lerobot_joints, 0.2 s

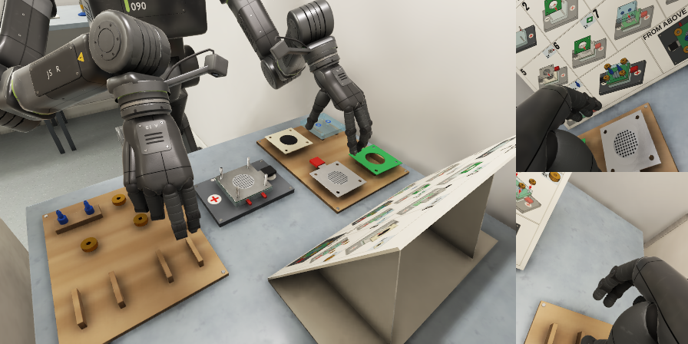R joints 56 23 -43 87 24 -90 47, 601 -175 136, 0 0 -100, 98 -22 0, 41, tips 16 19 124, 24 75 126, 6 75 125, -10 41 66, -21 39 60. L joints 39 13 -22 100 8 -97 30, 553 175 120, 1 0 -100, -99 -15 -1, 96, tips 15 12 123, 21 -106 124, 4 -106 125, -13 -107 122, -28 -104 102. Torso joints 356. Base. Camera 889 -249 446, -63 45 -64, 56 83 3
{"right_j1.pos": 55.9, "right_j2.pos": 23.4, "right_j3.pos": -43.1, "right_j4.pos": 86.6, "right_j5.pos": 23.9, "right_j6.pos": -90.4, "right_j7.pos": 47.5, "right_grip.pos": 43, "right_thumb_x.pos": 15.5, "right_thumb_y.pos": 19.0, "right_thumb_z.pos": 124.4, "right_index_x.pos": 23.7, "right_index_y.pos": 75.2, "right_index_z.pos": 125.5, "right_middle_x.pos": 6.3, "right_middle_y.pos": 75.1, "right_middle_z.pos": 125.5, "right_ring_x.pos": -10.0, "right_ring_y.pos": 40.7, "right_ring_z.pos": 65.7, "right_little_x.pos": -21.0, "right_little_y.pos": 38.8, "right_little_z.pos": 59.7, "left_j1.pos": 38.5, "left_j2.pos": 13.1, "left_j3.pos": -21.7, "left_j4.pos": 99.6, "left_j5.pos": 7.8, "left_j6.pos": -97.1, "left_j7.pos": 29.8, "left_grip.pos": 100, "left_thumb_x.pos": 15.1, "left_thumb_y.pos": 12.0, "left_thumb_z.pos": 123.1, "left_index_x.pos": 21.1, "left_index_y.pos": -105.7, "left_index_z.pos": 124.2, "left_middle_x.pos": 4.0, "left_middle_y.pos": -106.2, "left_middle_z.pos": 125.3, "left_ring_x.pos": -12.5, "left_ring_y.pos": -106.9, "left_ring_z.pos": 121.5, "left_little_x.pos": -28.1, "left_little_y.pos": -104.4, "left_little_z.pos": 102.2, "t1.pos": 355.8, "forward.pos": 0.0, "left.pos": 0.0, "turn_left.pos": 0.0}

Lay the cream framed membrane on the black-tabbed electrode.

{"right_j1.pos": 55.9, "right_j2.pos": 23.4, "right_j3.pos": -43.1, "right_j4.pos": 86.7, "right_j5.pos": 23.9, "right_j6.pos": -90.4, "right_j7.pos": 47.5, "right_grip.pos": 43, "right_thumb_x.pos": 15.4, "right_thumb_y.pos": 19.2, "right_thumb_z.pos": 124.4, "right_index_x.pos": 23.7, "right_index_y.pos": 75.5, "right_index_z.pos": 125.5, "right_middle_x.pos": 6.3, "right_middle_y.pos": 75.2, "right_middle_z.pos": 125.5, "right_ring_x.pos": -10.1, "right_ring_y.pos": 40.7, "right_ring_z.pos": 65.8, "right_little_x.pos": -21.4, "right_little_y.pos": 38.9, "right_little_z.pos": 59.0, "left_j1.pos": 30.8, "left_j2.pos": 15.9, "left_j3.pos": -20.7, "left_j4.pos": 109.2, "left_j5.pos": 8.9, "left_j6.pos": -97.4, "left_j7.pos": 29.7, "left_grip.pos": 100, "left_thumb_x.pos": 15.0, "left_thumb_y.pos": 11.9, "left_thumb_z.pos": 123.1, "left_index_x.pos": 21.1, "left_index_y.pos": -105.6, "left_index_z.pos": 124.2, "left_middle_x.pos": 4.0, "left_middle_y.pos": -106.2, "left_middle_z.pos": 125.3, "left_ring_x.pos": -12.6, "left_ring_y.pos": -106.9, "left_ring_z.pos": 121.5, "left_little_x.pos": -28.2, "left_little_y.pos": -104.3, "left_little_z.pos": 102.2, "t1.pos": 355.7, "forward.pos": 0.0, "left.pos": -0.2, "turn_left.pos": 0.0}
